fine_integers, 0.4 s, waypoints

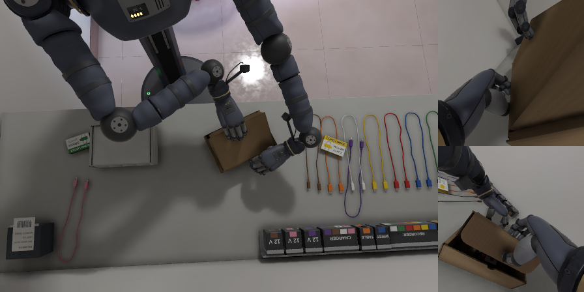R 478 123 941, 35 1 -94, 93 3 35, 47, tips 15 16 124, 21 77 124, 4 78 124, -12 75 122, -28 77 109. L 607 152 848, -5 -42 -91, -15 90 -41, 21, tips 15 -29 124, 21 -65 126, 4 -65 125, -12 -65 122, -28 -68 109. Base. Camera 614 -19 1778, -12 7 -99, 41 91 1
47800,12349,94070,19958,20586,3801,4685,1511,1570,12390,2095,7685,12447,447,7826,12443,-1220,7520,12164,-2769,7667,10907,60705,15156,84846,2137,-29843,6563,2103,1473,-2864,12447,2079,-6458,12557,411,-6475,12517,-1243,-6549,12184,-2754,-6767,10925,0,0,0

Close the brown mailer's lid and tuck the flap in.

47129,12330,90439,19496,19976,4659,3185,1551,2280,12316,2093,7354,12463,447,7580,12436,-1220,7420,12164,-2769,7405,10907,60779,15180,84780,2165,-29840,6558,2120,1536,-2902,12458,2076,-6440,12577,413,-6484,12517,-1245,-6544,12187,-2752,-6752,10923,10,0,1
